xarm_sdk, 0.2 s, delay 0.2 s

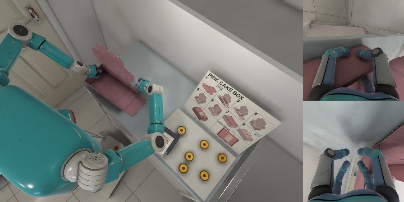R 562 -100 896, 24 69 -68, -75 58 32, 30, tips 0 -21 123, 21 0 123, 0 22 123, -22 0 124. L 496 194 882, 52 -6 -85, 67 65 36, 10, tips 0 18 120, 18 0 122, 0 -6 122, -6 0 121. Base. Camera 115 -464 1886, 36 22 -91, 53 -85 0
right.set_servo_cartesian([561.9, -100.1, 896.1, 154.7, 41.1, -144.9])
right.set_gripper_position(202)
right.move_thumb(0.0, -21.5, 122.7)
right.move_index(21.4, 0.0, 123.4)
right.move_middle(0.0, 21.9, 123.2)
right.move_ring(-22.0, 0.0, 123.6)
left.set_servo_cartesian([496.1, 193.6, 881.7, 156.9, 22.2, 124.8])
left.set_gripper_position(70)
left.move_thumb(0.0, 17.7, 120.3)
left.move_index(18.2, 0.0, 121.8)
left.move_middle(0.0, -6.0, 122.0)
left.move_ring(-6.3, 0.0, 121.4)
base.move(0.0, 0.0, 0.0)

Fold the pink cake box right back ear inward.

right.set_servo_cartesian([557.4, -104.9, 894.1, 154.7, 41.1, -144.5])
right.set_gripper_position(141)
right.move_thumb(0.0, -17.5, 123.7)
right.move_index(15.4, 0.0, 123.4)
right.move_middle(0.0, 16.9, 123.2)
right.move_ring(-16.0, 0.0, 123.6)
left.set_servo_cartesian([496.1, 193.4, 882.2, 156.8, 22.3, 124.9])
left.set_gripper_position(0)
left.move_thumb(0.0, 2.7, 112.3)
left.move_index(-12.8, -2.0, 100.8)
left.move_middle(0.0, 23.0, 96.0)
left.move_ring(21.6, -2.0, 97.4)
base.move(-0.1, 0.0, 0.0)
